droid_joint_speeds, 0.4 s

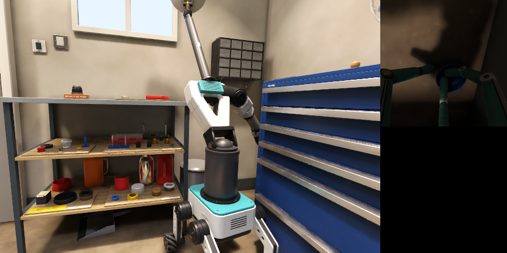R joints 44 50 -130 29 -129 -17 12, 95 -678 22, -5 -16 -99, -56 -81 16, 16, tips 0 -25 200, 8 4 200, -8 5 199. Torso joints 10. Base. Camera -744 520 849, 90 -42 -13, -42 -91 3

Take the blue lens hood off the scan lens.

[-0.08, -0.15, -0.09, -0.25, -0.07, -0.08, 0.24, 0.91, 0.000, 0.000, 0.000, 0.000, 0.000, 0.000, 0.000, 0.000, 0.000, 0.000, 0.000, 0.000, 0.000]
